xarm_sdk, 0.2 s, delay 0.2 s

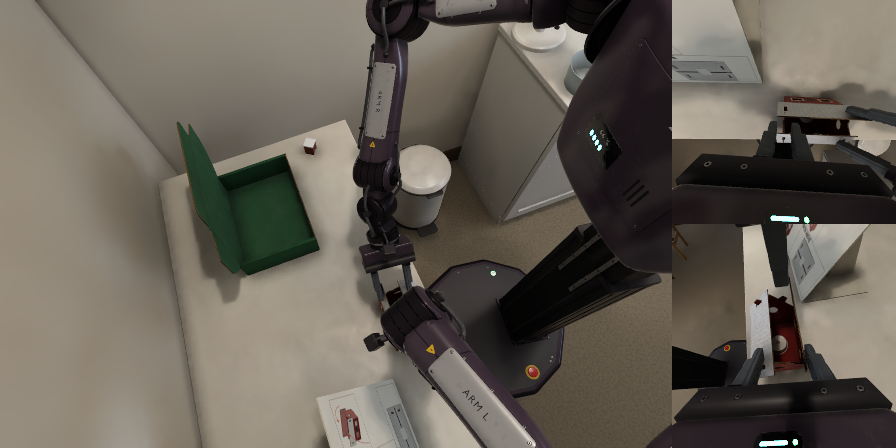R 392 -26 112, -3 67 -74, 100 5 0, 58. L 390 88 151, 3 -1 -100, 7 -100 1, 20. Base. Camera 494 212 994, -1 -44 -90, -98 19 -9
right.set_servo_cartesian([391.7, -26.5, 112.3, 179.9, -42.3, 92.8])
right.set_gripper_position(444)
left.set_servo_cartesian([390.4, 88.4, 151.0, 179.4, -1.8, 3.9])
left.set_gripper_position(151)
base.move(0.0, 0.0, 0.0)

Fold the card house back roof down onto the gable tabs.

right.set_servo_cartesian([384.4, -25.7, 112.5, 180.0, -42.4, 92.7])
right.set_gripper_position(297)
left.set_servo_cartesian([375.6, 97.5, 153.9, 175.9, -9.3, -9.4])
left.set_gripper_position(206)
base.move(0.1, 0.0, 0.0)
